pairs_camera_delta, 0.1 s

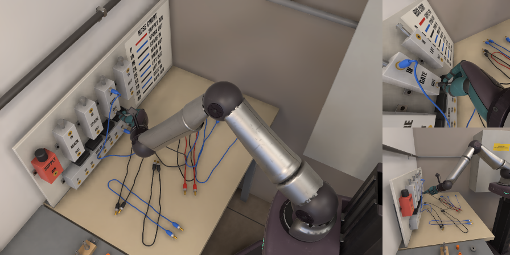R -245 -45 1388, -79 -14 60, 58 -51 63, 0, tips 10 41 124, 16 60 127, 7 44 69, -10 41 62, -21 40 56. Base. Camera 1280, 0 -59 -80

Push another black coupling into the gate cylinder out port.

position x=+1 y=+0 z=-1 rotation rx=+0.2 ry=-0.6 rz=-0.2 thumb thumb_x=+6 thumb_y=-4 thumb_z=-1 index index_x=+0 index_y=-3 index_z=-2 middle middle_x=+0 middle_y=+0 middle_z=+2 ring ring_x=+0 ring_y=+0 ring_z=+1 little little_x=+0 little_y=+0 little_z=+1 | base forward=+0 left=+0 turn_left=+0.0
